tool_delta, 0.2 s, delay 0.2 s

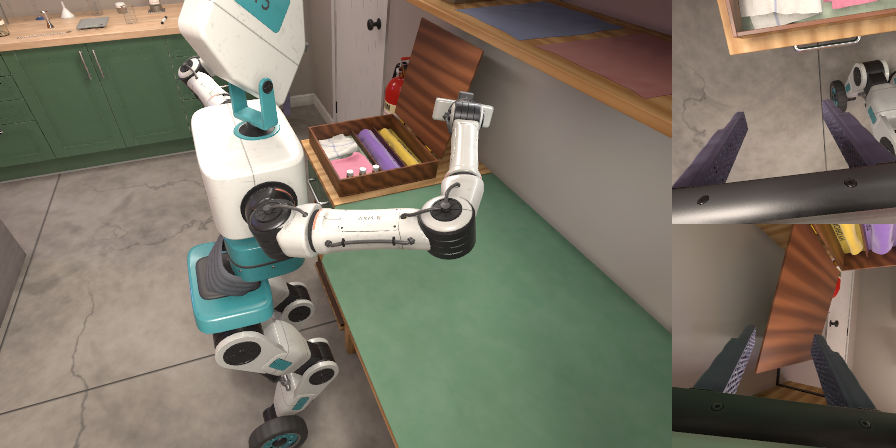R 321 475 1015, 22 34 92, -97 -6 25, 66. L -188 610 1327, 0 100 0, 32 0 -95, 89. Base. Camera 812, -1 66 75, 100 1 0

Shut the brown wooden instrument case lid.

R442488562506481510495 L500500500500500500501 B500500500
